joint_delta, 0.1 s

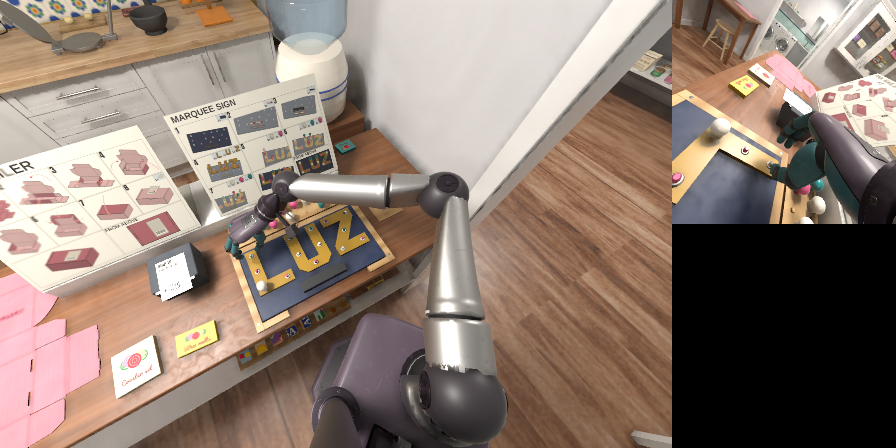R joints -20 83 81 86 -41 47 -59, 158 537 78, -19 13 -97, -79 57 23, 32, tips 15 23 124, 24 70 125, 6 70 125, -10 41 64, -22 40 58. Torso joints 688. Base. Camera 3 186 718, 46 22 -86, 44 -90 0

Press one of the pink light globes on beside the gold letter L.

R457481468413495456561501t500499500i500500500m500500500r500500501l501500501 B500500500
